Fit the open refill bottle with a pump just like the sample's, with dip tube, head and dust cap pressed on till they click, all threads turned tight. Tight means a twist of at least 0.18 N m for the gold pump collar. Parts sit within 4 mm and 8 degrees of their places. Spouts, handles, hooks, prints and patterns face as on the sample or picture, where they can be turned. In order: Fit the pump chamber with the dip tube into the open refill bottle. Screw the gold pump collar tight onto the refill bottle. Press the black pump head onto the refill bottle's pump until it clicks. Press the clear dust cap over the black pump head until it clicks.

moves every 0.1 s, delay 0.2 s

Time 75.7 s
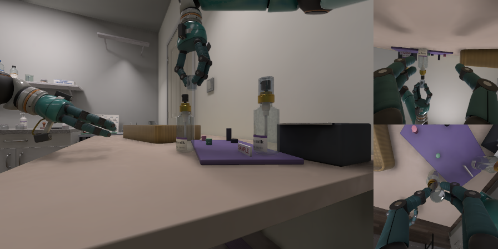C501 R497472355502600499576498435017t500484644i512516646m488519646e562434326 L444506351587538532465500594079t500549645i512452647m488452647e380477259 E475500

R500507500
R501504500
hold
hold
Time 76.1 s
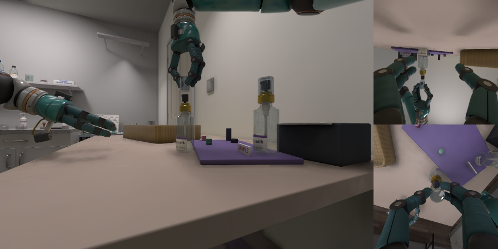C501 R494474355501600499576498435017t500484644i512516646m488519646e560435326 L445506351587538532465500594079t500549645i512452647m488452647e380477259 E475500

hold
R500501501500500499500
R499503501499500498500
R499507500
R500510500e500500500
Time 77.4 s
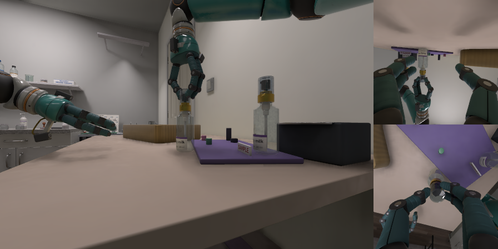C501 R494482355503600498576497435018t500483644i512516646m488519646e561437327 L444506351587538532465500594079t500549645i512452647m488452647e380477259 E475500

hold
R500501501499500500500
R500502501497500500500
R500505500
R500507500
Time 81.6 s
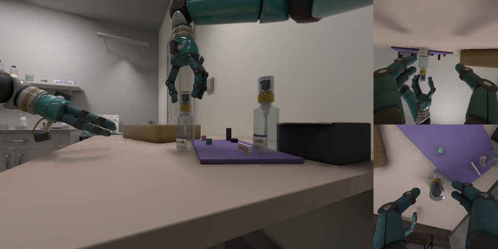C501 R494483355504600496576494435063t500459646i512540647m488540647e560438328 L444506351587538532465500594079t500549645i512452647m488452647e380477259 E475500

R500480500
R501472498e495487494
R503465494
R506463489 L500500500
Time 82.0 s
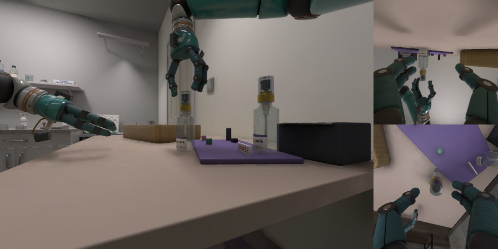C501 R494477355504600496576494435064t500459646i512540647m488540647e559436327 L444506351587538532465500594079t500549645i512452647m488452647e380477259 E475500

R508471486
R508482486
R505491491
R502496496
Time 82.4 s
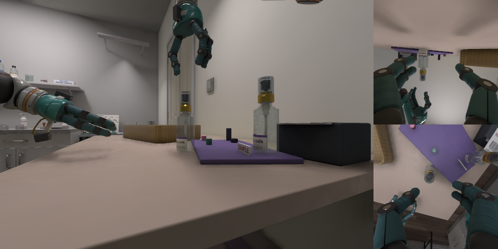C501 R497463350504600496576495435065t500459646i512540647m488540647e559430324 L444506351587538532465500594079t500549645i512452647m488452647e380477259 E475500

hold
R500500499
hold
hold
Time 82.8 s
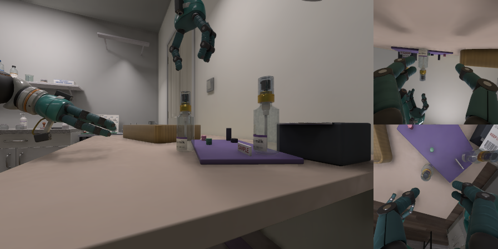C501 R498461348504600496576495435065t500459646i512540647m488540647e560429323 L444506351587538532465500594079t500549645i512452647m488452647e380477259 E475500

hold
hold
hold
hold
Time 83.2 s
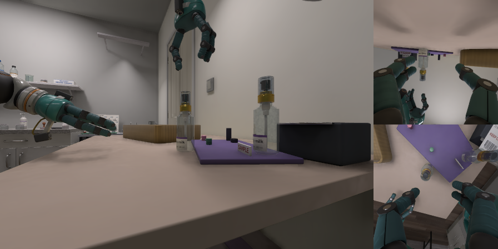C501 R498461348504600496576494435065t500459646i512540647m488540647e560429323 L444506351587538532465500594079t500549645i512452647m488452647e380477259 E475500

hold
hold
hold
hold
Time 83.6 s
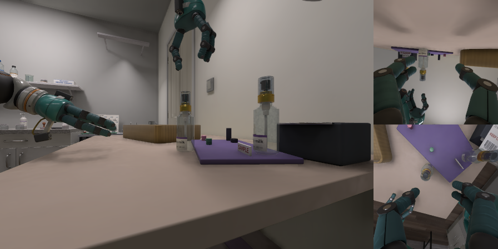C501 R498461348504600496576494435065t500459646i512540647m488540647e560429323 L444506351587538532465500594079t500549645i512452647m488452647e380477259 E475500

done
